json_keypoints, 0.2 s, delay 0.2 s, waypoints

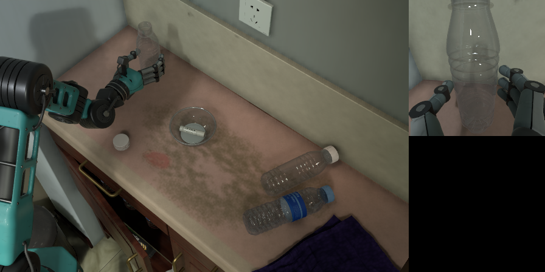R 583 -307 1080, 81 -58 -5, -58 -81 3, 64, tips 0 -41 122, 19 37 123, 0 37 123, -19 37 123. Camera -350 -408 2071, 56 -2 -83, -7 -100 -2
{"arm": {"points": [485.8, -237.5, 1086.6, 607.6, -273.1, 1079.3, 559.1, -341.3, 1081.5], "thumb": [0.0, -41.2, 121.8], "index": [19.3, 37.4, 123.4], "middle": [0.0, 37.3, 123.5], "ring": [-19.3, 36.7, 123.5]}}

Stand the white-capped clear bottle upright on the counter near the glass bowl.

{"arm": {"points": [467.9, -224.5, 1118.4, 590.0, -253.9, 1086.1, 532.2, -333.2, 1089.1], "thumb": [0.0, -47.2, 121.8], "index": [19.3, 45.5, 123.3], "middle": [0.0, 45.4, 123.4], "ring": [-19.3, 45.8, 123.4]}}
